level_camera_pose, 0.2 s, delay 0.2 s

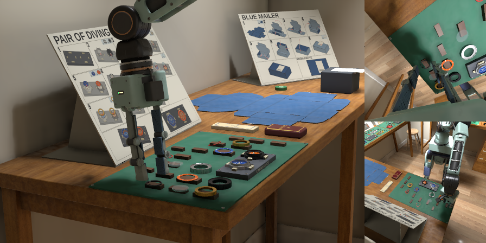R -68 356 1137, 12 98 -13, 71 1 71, 43. Base. Camera 399, 0 23 97, 100 2 0
R483589534512598487571501571043 B500500500

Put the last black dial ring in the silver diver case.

R484589534501600500547499588043
